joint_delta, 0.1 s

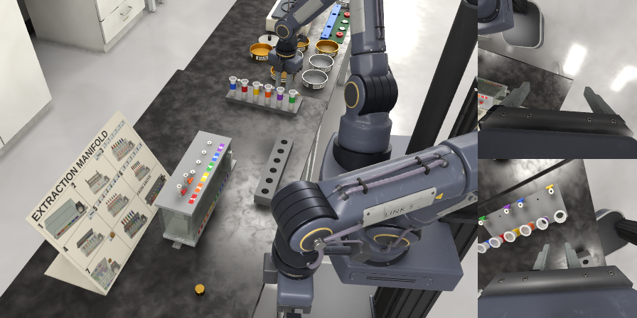R joints 67 20 19 110 -31 39 -85, 281 -501 158, 0 0 -100, -85 53 0, 29. L joints -9 -11 -32 95 -24 87 -23, 280 449 432, 0 0 -100, 0 100 0, 110. Torso joints 573. Base. Camera 334 807 1115, 5 -70 -71, -100 -8 0

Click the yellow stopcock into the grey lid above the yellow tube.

R572539505451502492353500 L500500500500499500501500 B500500500
